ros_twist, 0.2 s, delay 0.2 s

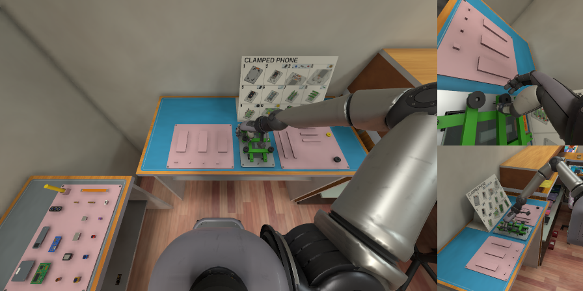R 486 -114 58, -1 0 -100, 62 79 0, 31, tips 12 17 105, 20 60 105, 5 61 105, -8 34 51. Base. Head 0 59. Camera 118 -2 602, 52 0 -86, 0 -100 0

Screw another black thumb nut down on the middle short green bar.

twist: {linear: {x: 0.003, y: 0.001, z: -0.001}, angular: {x: 0.01, y: -0.02, z: 2.11}}
gripper: {position: 0.031}
thumb: {thumb_x: 0.000, thumb_y: 0.000, thumb_z: 0.000}
index: {index_x: 0.000, index_y: 0.000, index_z: 0.000}
middle: {middle_x: 0.000, middle_y: 0.000, middle_z: 0.000}
ring: {ring_x: 0.000, ring_y: 0.002, ring_z: 0.005}
cmd_vel: {linear: {x: 0.000, y: 0.000}, angular: {z: 0.00}}
head: {pan: 0.00, tilt: 0.00}
